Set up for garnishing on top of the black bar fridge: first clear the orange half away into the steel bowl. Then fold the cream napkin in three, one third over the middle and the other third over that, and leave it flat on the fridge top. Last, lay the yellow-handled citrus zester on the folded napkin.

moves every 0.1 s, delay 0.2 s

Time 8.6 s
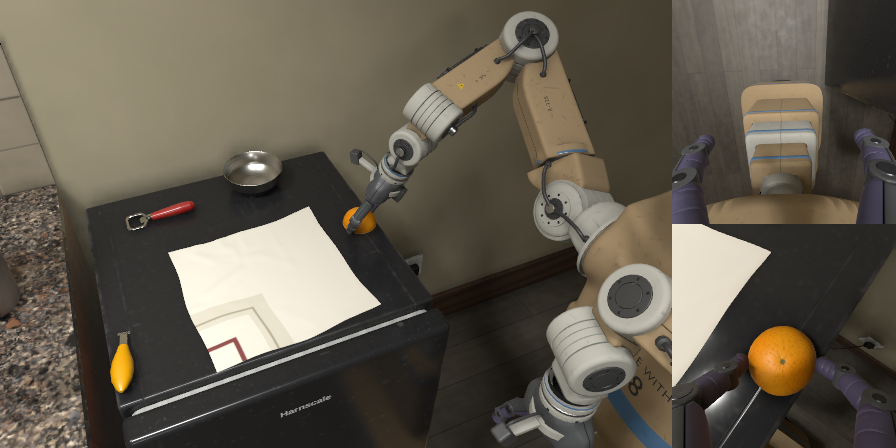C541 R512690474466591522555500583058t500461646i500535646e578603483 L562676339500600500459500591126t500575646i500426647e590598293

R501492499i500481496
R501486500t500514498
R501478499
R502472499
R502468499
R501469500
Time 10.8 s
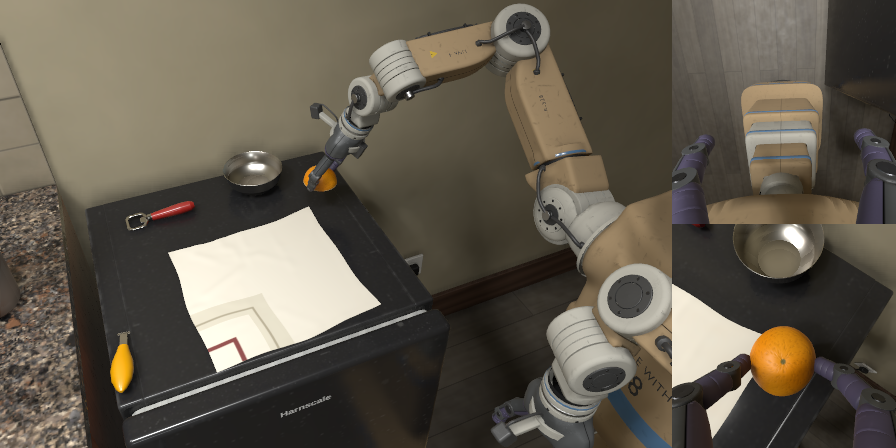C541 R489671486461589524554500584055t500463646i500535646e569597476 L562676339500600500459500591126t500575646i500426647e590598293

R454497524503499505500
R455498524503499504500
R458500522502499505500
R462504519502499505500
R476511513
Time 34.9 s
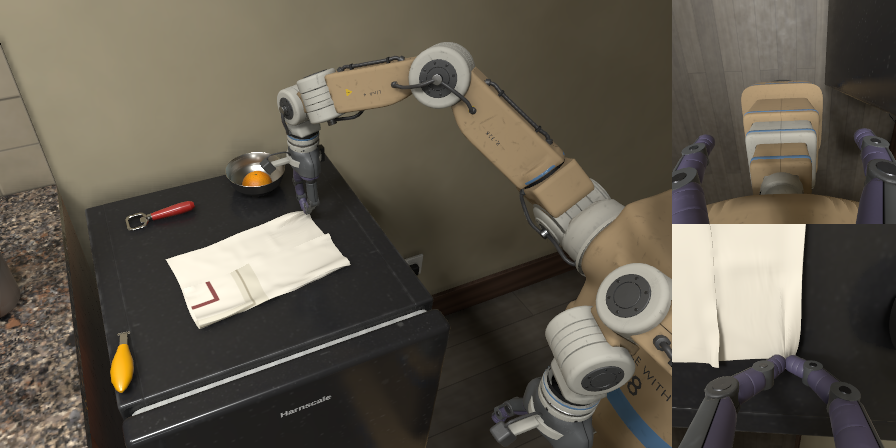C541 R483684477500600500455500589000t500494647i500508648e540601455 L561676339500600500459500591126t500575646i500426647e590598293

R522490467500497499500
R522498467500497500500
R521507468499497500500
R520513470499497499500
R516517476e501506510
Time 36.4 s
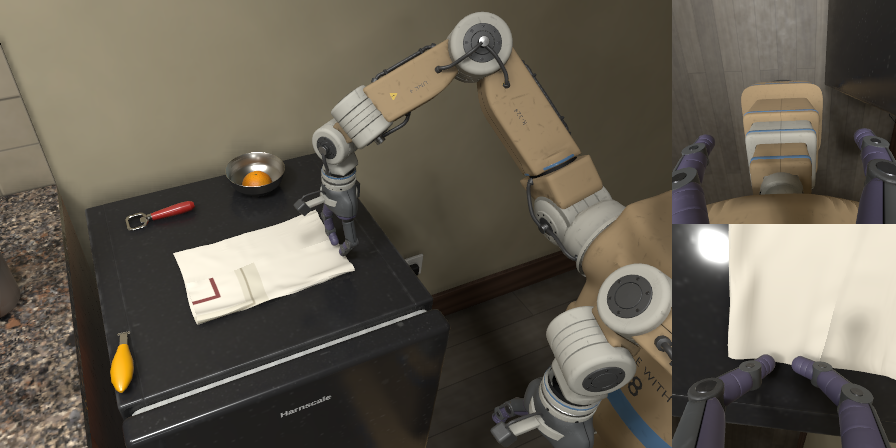C541 R500687452500600500449500586018t500482646i500517647e552593460 L562676339500600500459500591126t500575646i500426647e590598293

hold
R500489501t500503499i500496499
R499480505t500506498i500491497
R496478515500501500500t500501500i500498500
R492483526500502500500t500503499i500495499
R488492536500504500500t500498501i500504502
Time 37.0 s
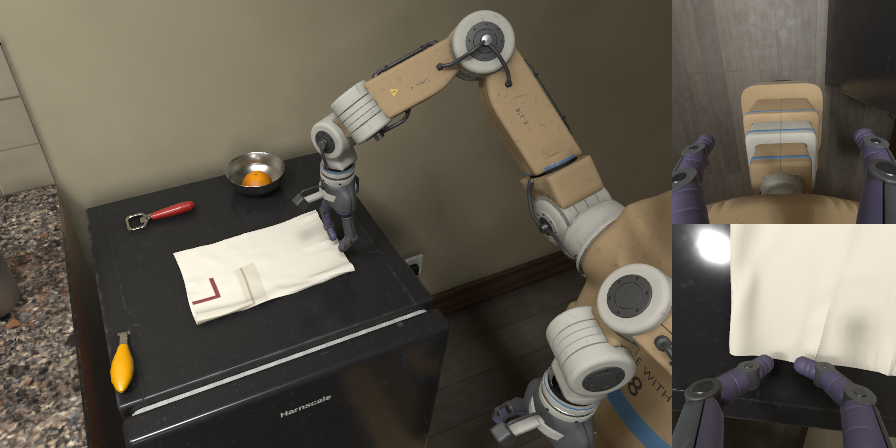C541 R499683453500600500449500586015t500483645i500515645e553591459 L562676339500600500459500591126t500575646i500426647e590598293

R486498542500505500500
R487501540500505500500
R489501534501504500500
R493500526501503501500
R495500520501502501500
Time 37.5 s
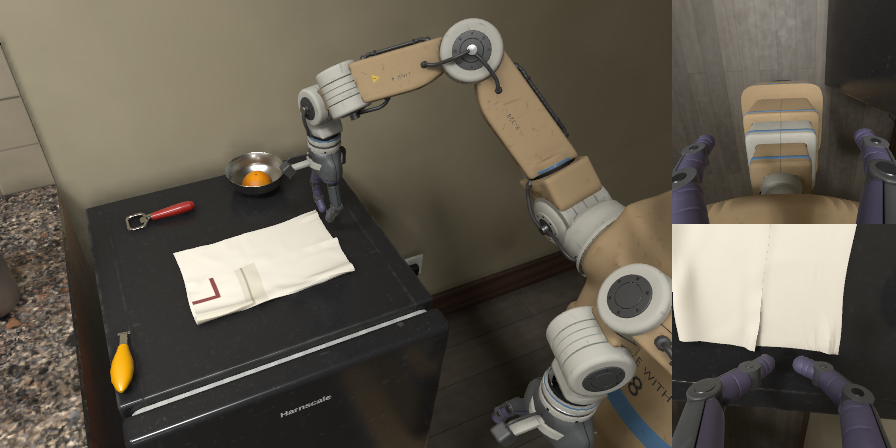C541 R492680470501600499455501589017t500483646i500516647e549594458 L561676339500600500459500591126t500575646i500426647e590598293

R498499511
hold
hold
R501498499
hold
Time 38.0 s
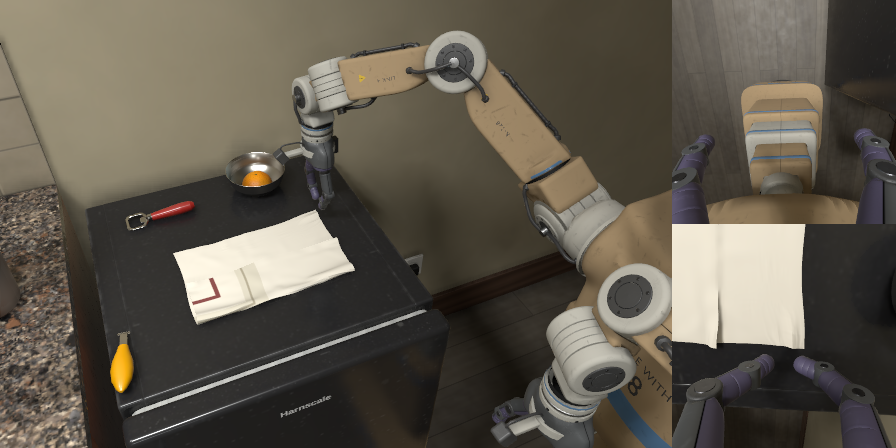C541 R489681479500600500457501590018t500483646i500517647e546597458 L562676339500600500459500591126t500575646i500426647e590598293

hold
R500505499500502500500t500499500i500501500
R498511498500504500500
R497516498500504500500
R498515498500503500500
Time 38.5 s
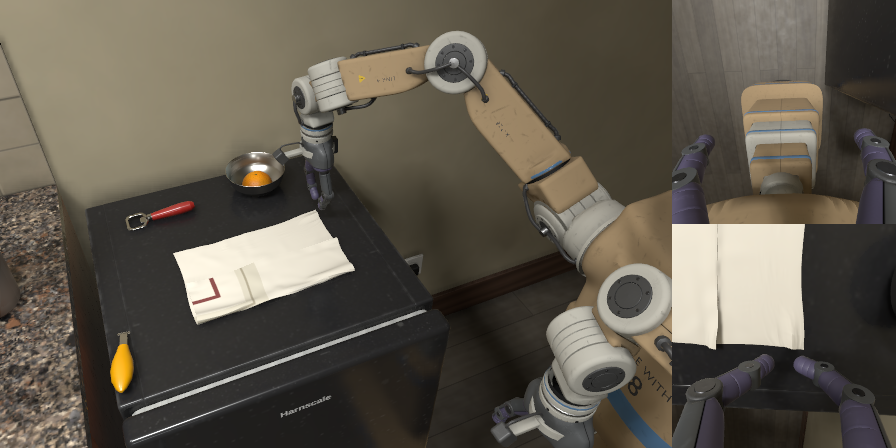C541 R489681479500600500458500591018t500482646i500517647e545598458 L562676339500600500459500591126t500575646i500426647e590598293

R500514498
R501510499
hold
hold
Rt500504500i500496500
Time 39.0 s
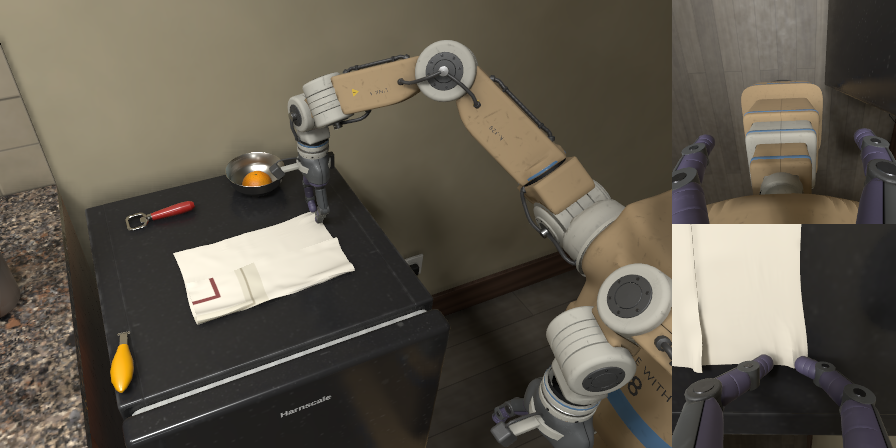C541 R488690478501600500462501593019t500482646i500518647e543602460 L562676339500600500459500591126t500575646i500426647e590598293

hold
Rt500504500i500496500
Rt500504500i500496500
Rt500504501i500496501
Rt500504501i500496501
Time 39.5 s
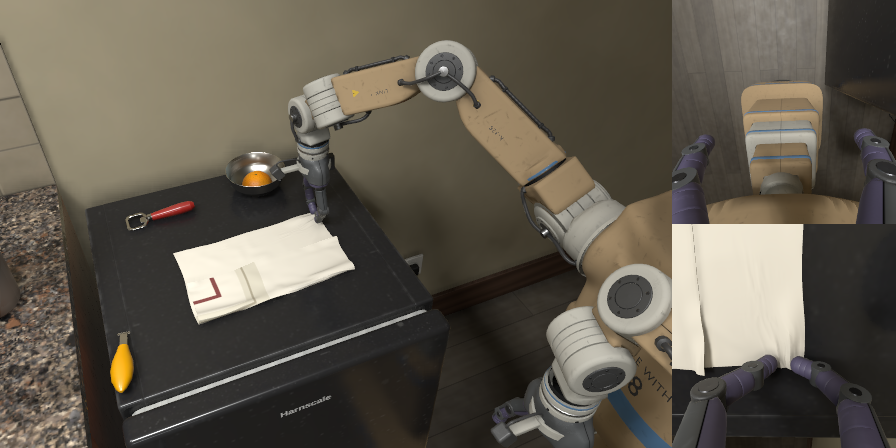C541 R488690478501600500462501593011t500486646i500513646e543602460 L562676339500600500459500591126t500575646i500426647e590598293

Rt500504500i500496500
Rt500505500i500495500
Rt500505500i500495500
R502500500t500505500i500495500
Rt500502500i500494500
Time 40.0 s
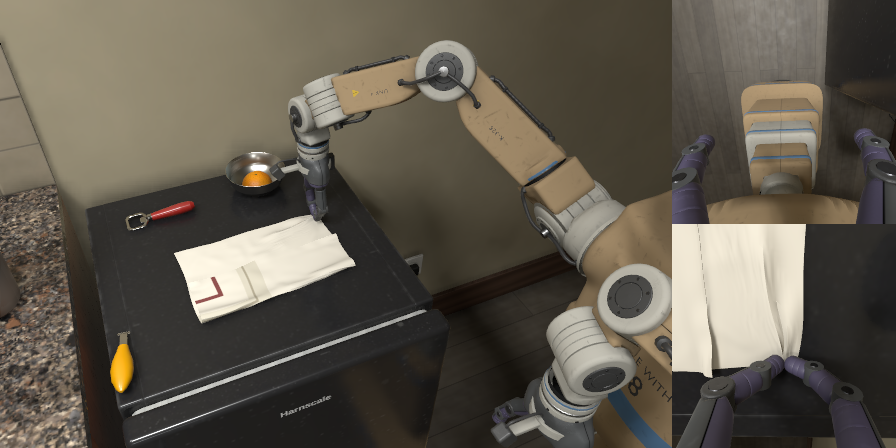C541 R488690478501600500462501593000t500492646i500508647e543602460 L562676339500600500459500591126t500575646i500426647e590598293

Rt500505498i500493497
Rt500509496i500488495
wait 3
R503493496
R505485493
R508477488
R510473483500499500500
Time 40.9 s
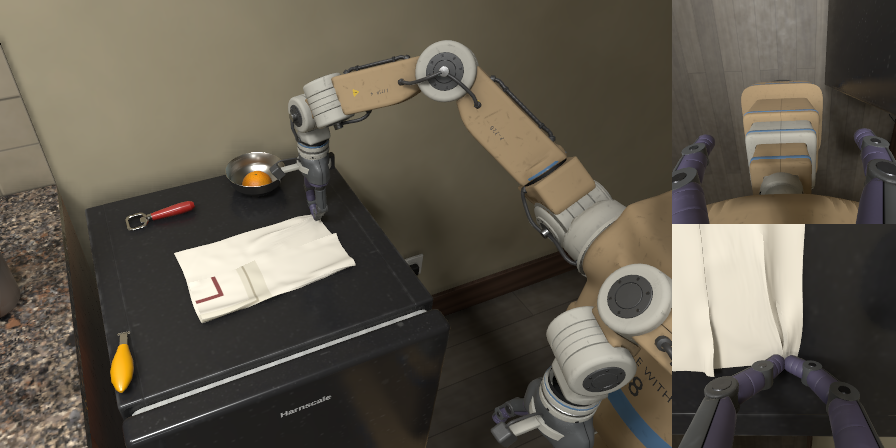C541 R488689478501600500462501593000t500495646i500506647e543602460 L562676339500600500459500591126t500575646i500426647e590598293

R512476479500498500500i500489495
R513482477500498500500
R512489480t500504498i500493497
R510492484500499500500
R506495490
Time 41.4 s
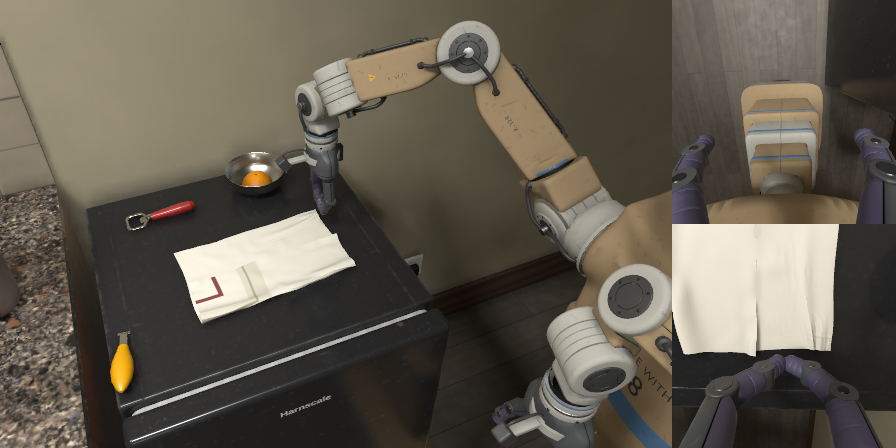C541 R492679470500600500460500592000t500495646i500506648e550593457 L562676339500600500459500591126t500575646i500426647e590598293

Rt500504499i500495498
hold
Rt500503499
Rt500502498i500496498
hold
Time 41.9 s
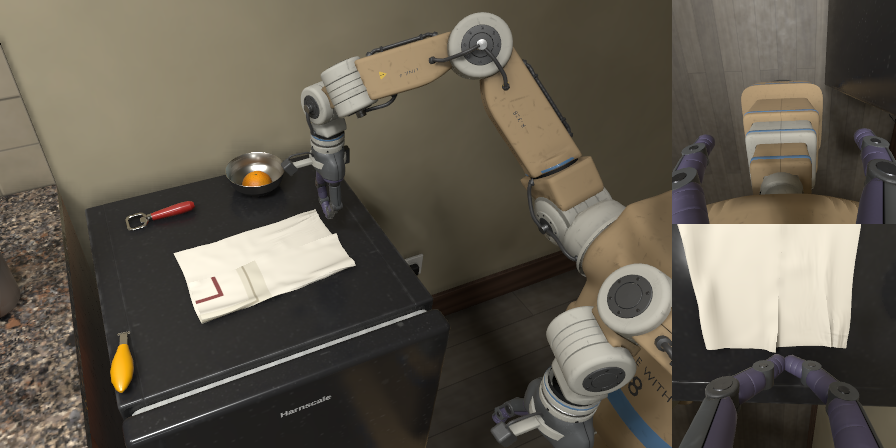C541 R494677465500600500460500591000t500494647i500507648e552591457 L562676339500600500459500591126t500575646i500426647e590598293

hold
Rt500504498i500494497
R502499502498500504500t500503498i500495497
R502501509493500515500t500497499i500501498
R503503515489500525500t500490500i500509500e552520562
R503504517487500529500t500487500i500513500
R502505516488500530500
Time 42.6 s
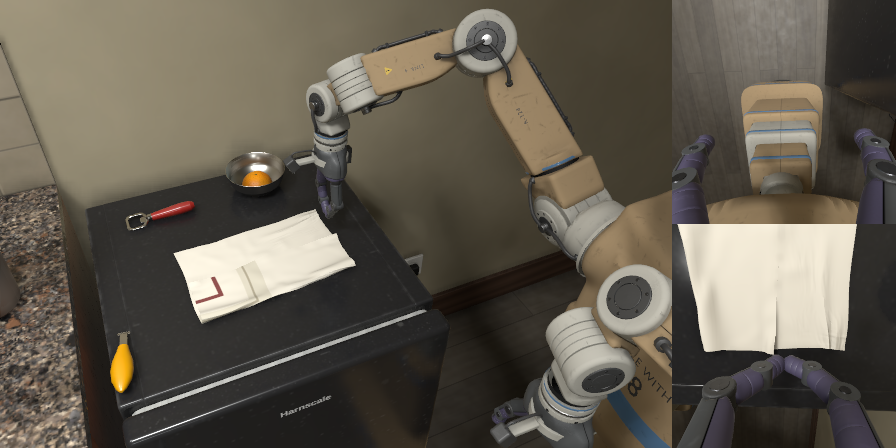C541 R494677467492600496460500592000t500493646i500507646e558591463 L561676339500600500459500591126t500575646i500426647e590598293

R500505514488500530500t500495500
R500505513487499530500i500502500e552537527
R500506514487500529500e537518511
R501506515487500528500t500501500e518504502
R501505516488501528500e498503502
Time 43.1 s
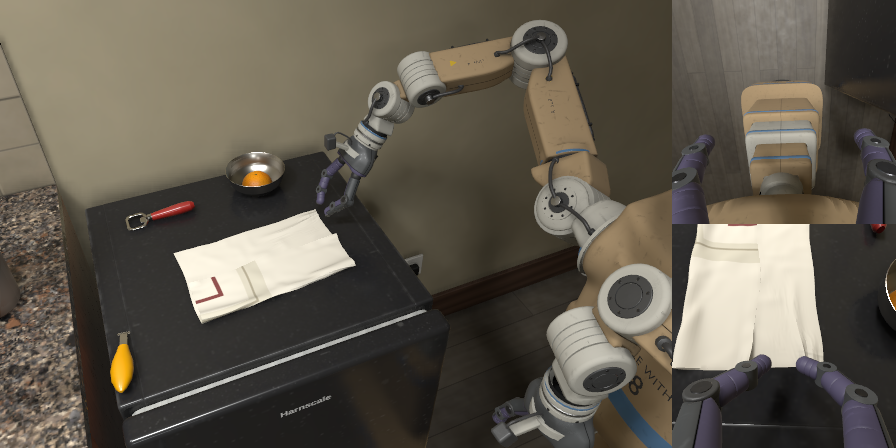C541 R493680474444579474459500591023t500480646i500519646e588610488 L562676339500600500459500591126t500575646i500426647e590598292

R502504516489501526500e487513506
R503501511494500516500e489512505
hold
hold
R502499499
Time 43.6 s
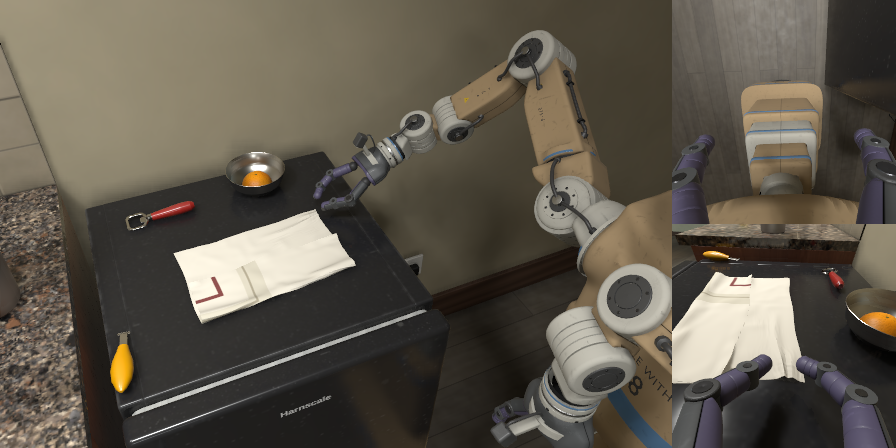C541 R492682481418543463459501591022t500481646i500519646e590614490 L562676339500600500459500591126t500575646i500426647e590598293

hold
R500500500500501500500
R496505498500502500500
R494510496500502500500e487506502
R493514495500502500500e482507502
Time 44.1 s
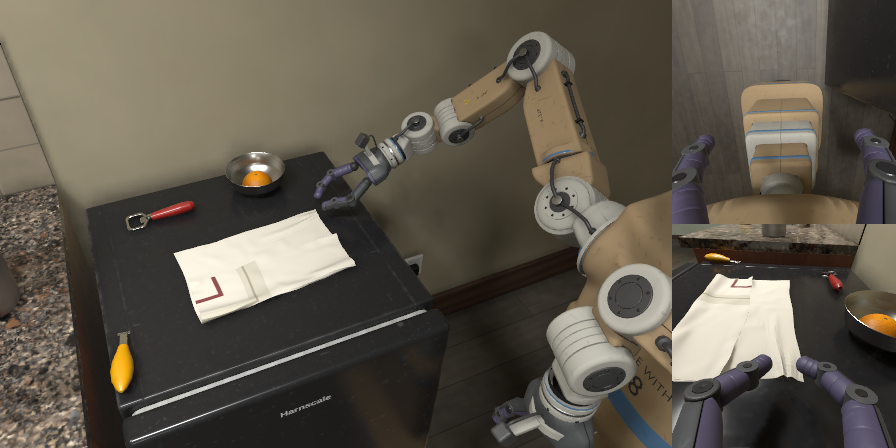C541 R492683481417543463459500591022t500481646i500519646e589614490 L562676339500600500459500591126t500575646i500426647e590598293

R494514496500502500500e483508502
R497512497e485508501
R500509499e489507501
R501504499e494505501
Re498503501
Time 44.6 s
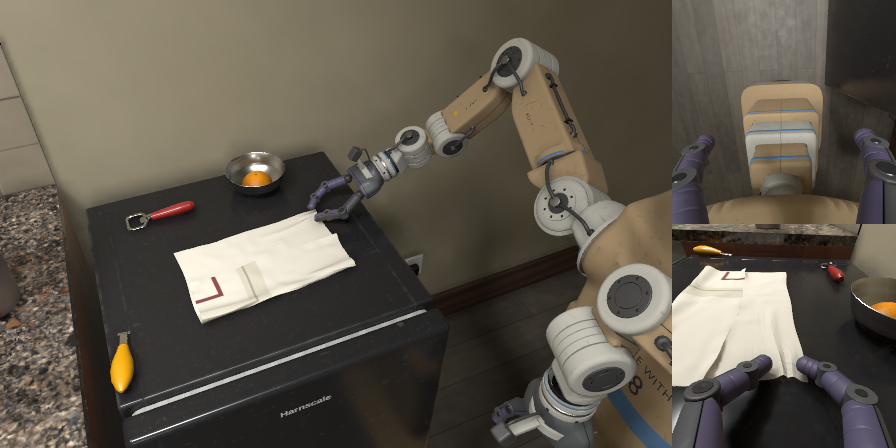C541 R488690479416543466462501593022t500481646i500519646e582617491 L562676339500600500459500591126t500575646i500426647e590598293

hold
Ri500499500
Rt500500501
hold
Rt500504500i500495500
Rt500505500
Rt500506500i500495500
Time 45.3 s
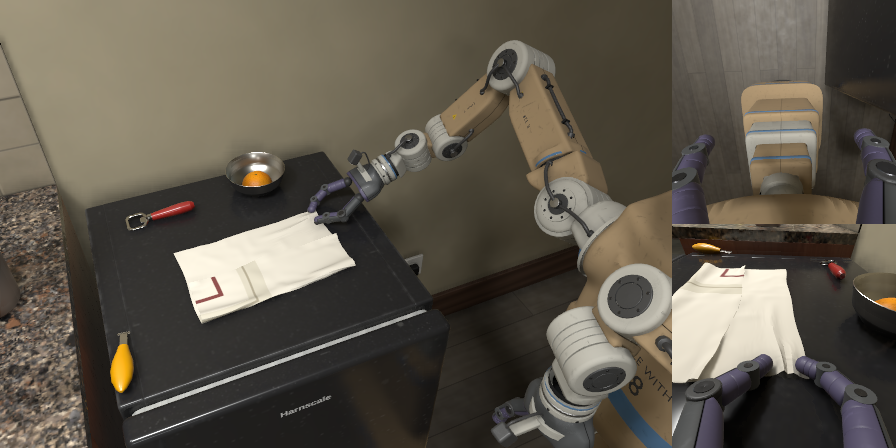C541 R488691479416542466462500593020t500481646i500518646e582618491 L562676339500600500459500591126t500575646i500426647e590598293

Rt500505500i500495500
Rt500506500i500495500
Rt500506500i500495500
Rt500506499i500495500
Rt500506499i500495500
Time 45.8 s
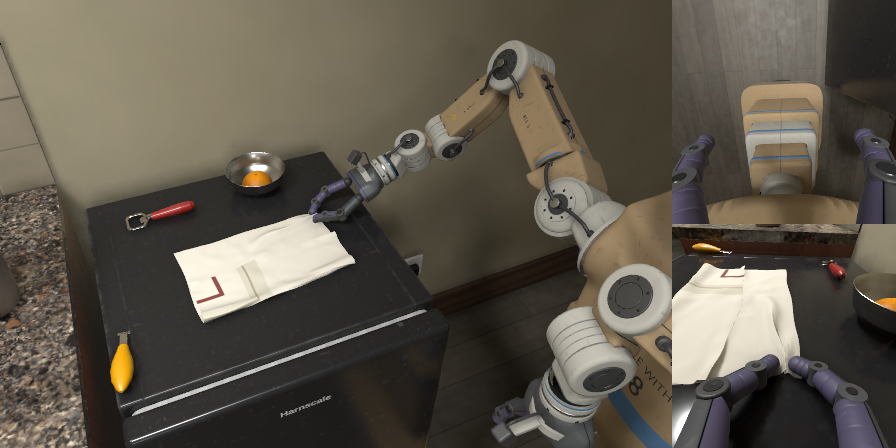C541 R488691479416542465462501593006t500489647i500511647e581618491 L562676339500600500459500591126t500575646i500426647e590598293

Rt500506500i500495500
Rt500506499i500494499
Rt500503499i500495499
Rt500507497i500491497
Rt500510496i500487495
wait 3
R503492497501500499500
R504484494501500498500
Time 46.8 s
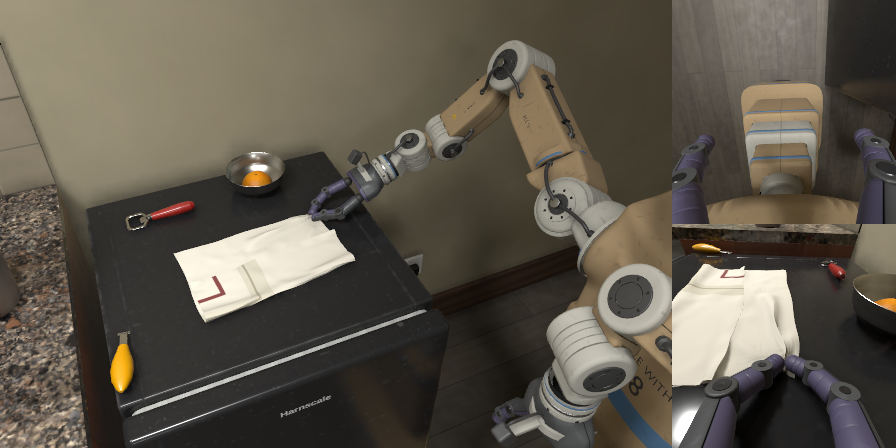C541 R488691479416542466462500593000t500492648i500508648e582618491 L562676339500600500459500591126t500575646i500426647e590598293

R507475489502499497500t500509496i500489495
R509473485502498496500t500507497i500491496
R511475482502497495500
R511480480502497495500
R511487481502497495500
